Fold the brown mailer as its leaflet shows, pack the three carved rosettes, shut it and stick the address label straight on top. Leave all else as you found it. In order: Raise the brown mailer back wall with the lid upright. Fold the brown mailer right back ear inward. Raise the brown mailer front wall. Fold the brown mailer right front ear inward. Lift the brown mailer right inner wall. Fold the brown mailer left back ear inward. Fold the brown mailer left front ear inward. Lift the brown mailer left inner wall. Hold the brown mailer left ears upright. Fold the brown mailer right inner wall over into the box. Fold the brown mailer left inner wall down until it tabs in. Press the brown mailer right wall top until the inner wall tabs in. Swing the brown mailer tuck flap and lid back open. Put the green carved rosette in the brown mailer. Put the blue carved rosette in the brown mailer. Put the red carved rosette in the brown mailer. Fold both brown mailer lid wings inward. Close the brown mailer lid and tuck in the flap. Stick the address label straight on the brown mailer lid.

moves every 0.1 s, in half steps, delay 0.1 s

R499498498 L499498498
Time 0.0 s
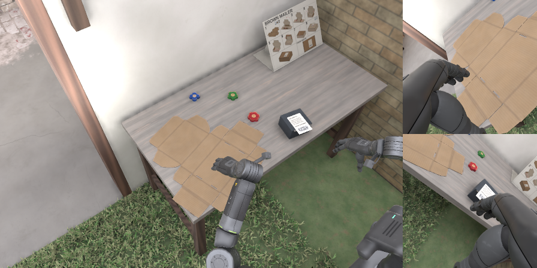C554 R636785417500600500440500580096t515488623i521606624m504606625r487607622l472604602e717777397 L518788404500600500560500420096t515512623i521394624m504394625r487393622l472396602e508776318

hold
R495500496500500503500
R490502493495500506500
R482504488490500510500e502498499 L500500497
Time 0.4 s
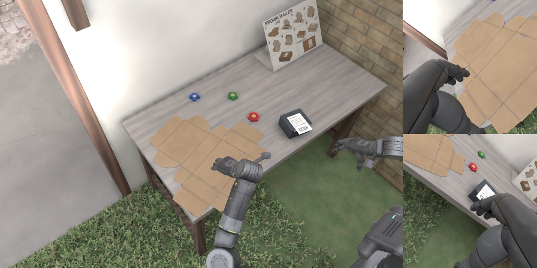C554 R635785417498600498440500580096t515488623i521606624m504606625r487607622l472604602e717778397 L518788404500600500560500420096t515512623i521394624m504394625r487393622l472396602e508775318

R474504484486500515500e503498498
R466502480481500521500e507500495
R458502476476502525500e503502498
R453500472471504528500e503500498
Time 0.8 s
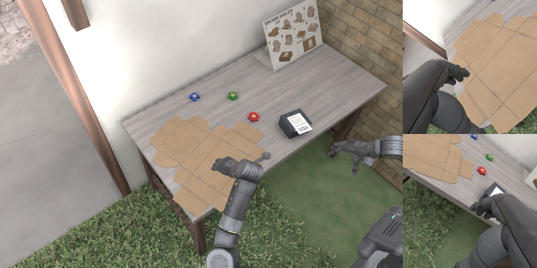C554 R628786413486598486440503580096t515488623i521606624m504606625r487607622l472604602e718778396 L518788404500600500560500420096t515512623i521394624m504394625r487393622l472396602e508776318

R447498467464506533500e505500497
R446494465458508537500e505502494
R442486463450510540500e505502494
R441476466446512541500e507500495
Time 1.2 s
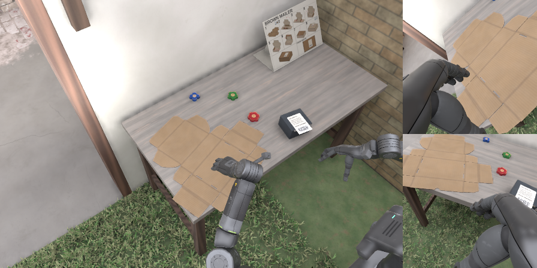C554 R616784405462584461443512581096t515488623i521606624m504606625r487607622l472604602e718778396 L518788404500600500560500420096t515512623i521394624m504394625r487393622l472396602e508776318

R441468469438516544500e504498495
R443458475432520546500e505498494
R447450484423524547500e507500493
R453442499418528546500e505498494
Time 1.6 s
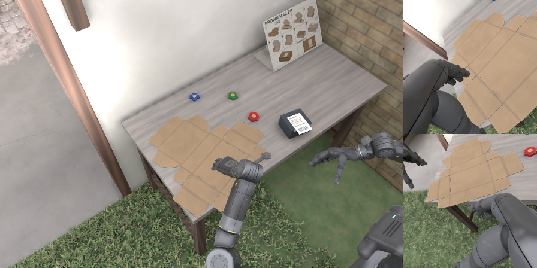C554 R604775399435544438447532578096t515488623i521606624m504606625r487607622l472604602e719778395 L518788404500600500560500420096t515512623i521394624m504394625r487393622l472396602e508776318

R458438517410530547500e510500493
R468436538406534547500e507498493
R480440561400536549500e509498491
R492446585396540550500
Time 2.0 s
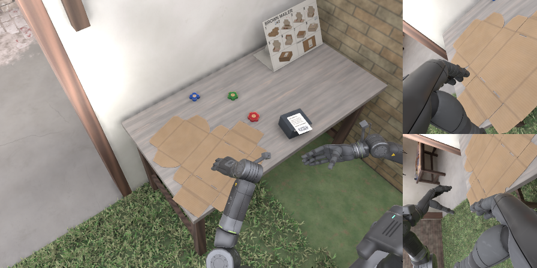C554 R596760406418480447447561559096t515488623i521606624m504606625r487607622l472604602e720778393 L518788404500600500560500420096t515512623i521394624m504394625r487393622l472396602e508776318

R503460608393542549500
R517472623395544553500
R529484637399546558500
R538496643407546562500
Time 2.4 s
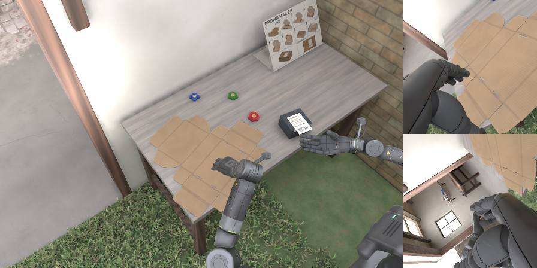C554 R599752433427432506435571526096t515488623i521606624m504606625r487607622l472604602e720781393 L518788404500600500560500420096t515512623i521394624m504394625r487393622l472396602e508776318

R542510645412548566500
R538530640416550565500
R529554627419548558500
R515580607420546550500
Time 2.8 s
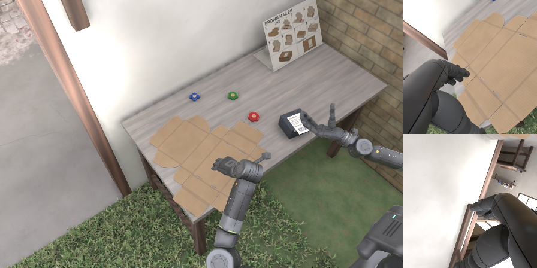C554 R608758463471431567414550514096t515488623i521606624m504606625r487607622l472604602e712791398 L518788404500600500560500420096t515512623i521394624m504394625r487393622l472396602e508776318

R502602585421544541500
R487620561418540534500
R477628536418536526500
R472628520416536523500e411536527
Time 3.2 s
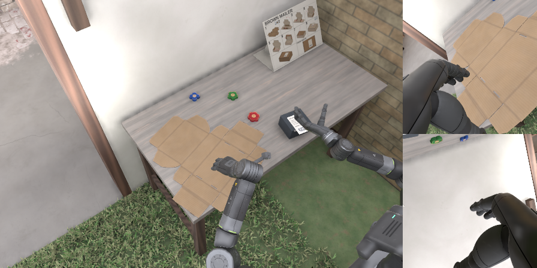C554 R608783479507476597408536516096t515488623i521606624m504606625r487607622l472604602e697802403 L518788404500600500560500420096t515512623i521394624m504394625r487393622l472396602e508776318

R474618511414536527500e413522526
R481598508411538534500e417506525
R489572505411540541500e426496523
R493548500417540545500e436488521
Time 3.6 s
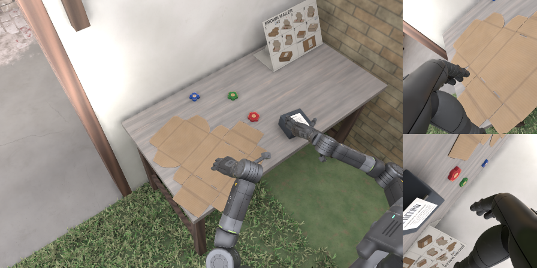C554 R605807481530538587406526521096t515488623i521606624m504606625r487607622l472604602e680804408 L518788404500600500560500420096t515512623i521394624m504394625r487393622l472396602e508775318

R490532493423538543500e445484520
R484518482429534541500e450482516
R477510472434530535500e456482514
R474500467439526531500e459482512
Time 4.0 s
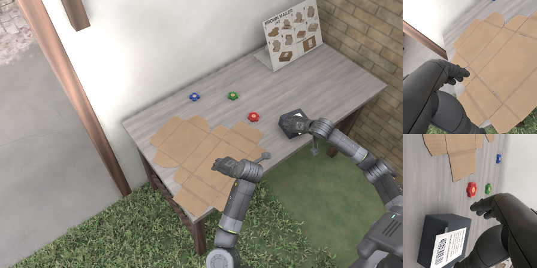C554 R602814476530582548407514534096t515488623i521606624m504606625r487607622l472604602e670801411 L518788404500600500560500420096t515512623i521394624m504394625r487393622l472396602e508776318

R472494464445522527500e463482510
R473488465452516522500e469484508
R476486466457512519500e473484507
R480486468463510517500e476488505
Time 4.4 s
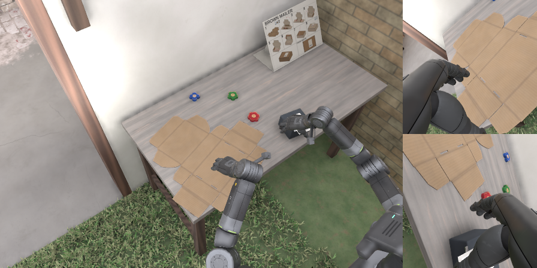C554 R596813468520597512410513541096t515488623i521606624m504606625r487607622l472604602e663798413 L518789404500600500560500420096t515512623i521394624m504394625r487393622l472396602e507776318

R483484473472508513500e482490503
R487486478479506508500
R491490487485504506500
R495492493
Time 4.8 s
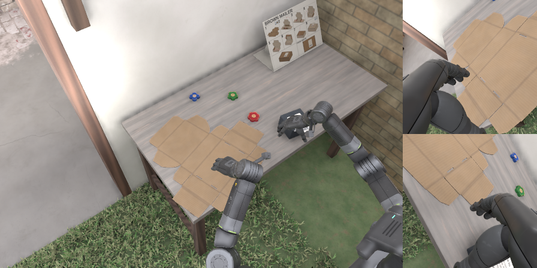C554 R593810463513599495411514543096t515488623i521606624m504606625r487607622l472604602e660796413 L518789404500600500560500420096t515512623i521394624m504394625r487393622l472396602e508776318

hold
hold
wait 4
R502498496
hold
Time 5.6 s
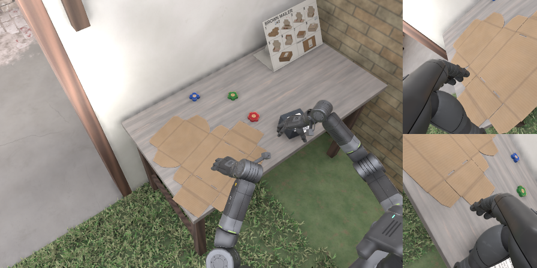C554 R593810463513599494411514543096t515488623i521606624m504606625r487607622l472604602e660796413 L518788404500600500560500420096t515512623i521394624m504394625r487393622l472396602e508776318

hold
hold
B502501500
B509504500
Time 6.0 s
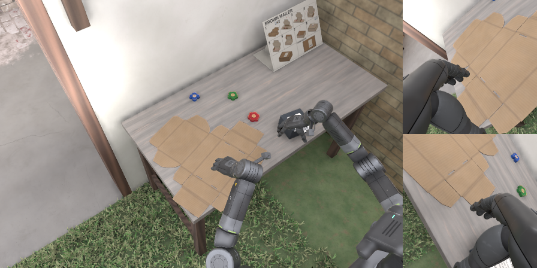C554 R593810463512599494411514543096t515488623i521606624m504606625r487607622l472604602e660796413 L518788404500600500560500420096t515512623i521394624m504394625r487393622l472396602e508776318

R499498498 B520510499
B532515498
B542520498
B550524498
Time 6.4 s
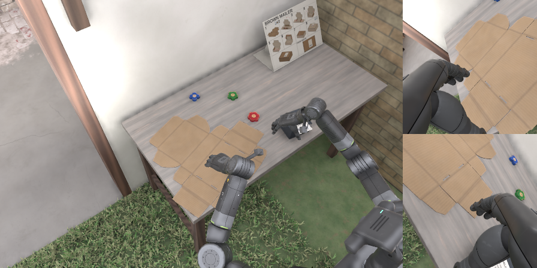C554 R582810469512599494411514543096t515488623i521606624m504606625r487607622l472604602e649796419 L507788410500600500559500420096t515512623i521394624m504394625r487393622l472396602e496776325

B554526498
B555526498
B553525498
B548523498
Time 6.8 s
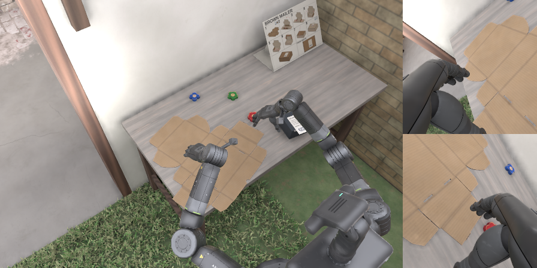C554 R561810481513599494411514543096t515488623i521606624m504606625r487607622l472604602e628796431 L485789423500600500559500419096t515512623i521394624m504394625r487393622l472396602e474776337

B540519498
B529514499
B518508499
hold
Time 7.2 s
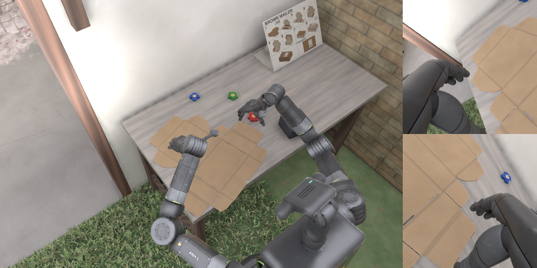C554 R549810488513599494411514544096t515488623i521606624m504606625r487607622l472604602e617796437 L472789430500600500559500419096t515512623i521394624m504394625r487393622l472396602e462776344

hold
hold
hold
hold
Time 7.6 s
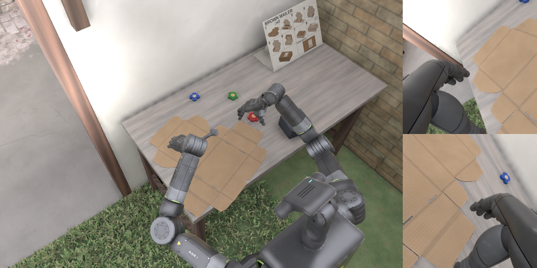C554 R549810488512599494411514544096t515488623i521606624m504606625r487607622l472604602e615796438 L473788431500600500559500419096t515512623i521394624m504394625r487393622l472396602e461776345

L500500500
hold
hold
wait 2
Lt509495502i500496498m500499500
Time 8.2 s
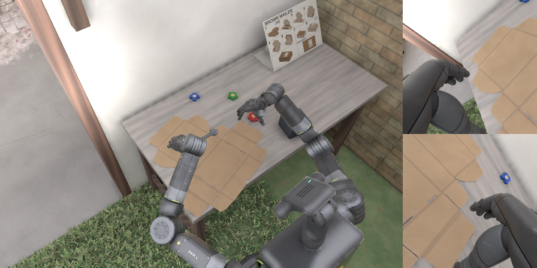C554 R549810489512599494411514544096t515488623i521606624m504606625r487607622l472604602e615796438 L473788431500600500559500419096t515512623i521394624m504394625r487393622l472396602e461776345

Lt540471500i502488494m500489498r500496499l500499500
Lt558440485i504472483m500473493r498485494l497496497
Lt546417465i505465474m500466486r497477489l493489491
Lt504414453i504472476m500473485r496474484l490483485
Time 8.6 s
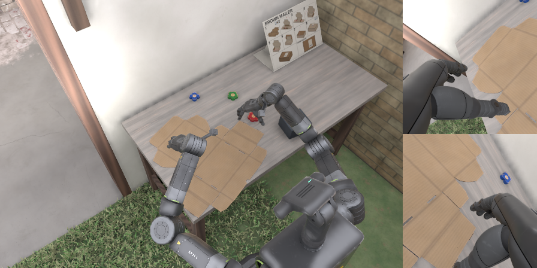C554 R549810489512599494411514544096t515488623i521606624m504606625r487607622l472604602e615796438 L473788431500600500559500419072t576455609i524370611m504367618r486378616l469393601e461776345

Lt481442465i502487487m500485489l491486487
Lt478472484m500490491r498490492
Lt490492496i501497496m501493493r499492492
Lt495497499m501495495l499499498
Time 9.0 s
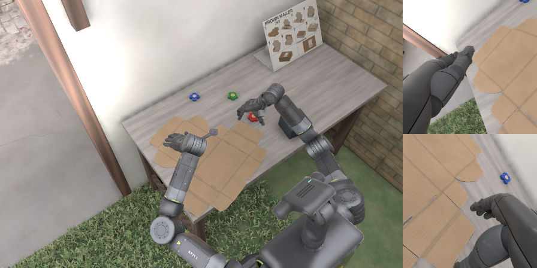C554 R549810489512599494411514544096t515488623i521606624m504606625r487607622l472604602e615796438 L473788431500600500559500419028t559398575i526360601m504349604r483359602l461381590e461776345

Rt509505502i500504498m500501500 Ll499496495
Rt540530500i501512494m500511498r500505499l500501499 Lt498499499m500499499
Rt558560485i504528483m500526493r498515494l497504497 Li500497496
Rt546583464i505535474m500534486r497523488l493512491
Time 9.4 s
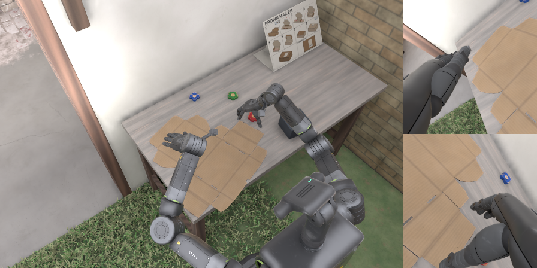C554 R549810489512599494411514544093t543505625i521611622m504614624r487610621l472604603e615796438 L473788431500600500559500419028t555396575i527359601m505347602r482355598l461380589e461776345

Rt504585453i505528476m500528485r496526484l490517485
Rt482558465i502513487m501516488r497517489l491515485
Rt480529482i501505494m501510491r498514488
Rt492509493i500503496m500507493r499506493
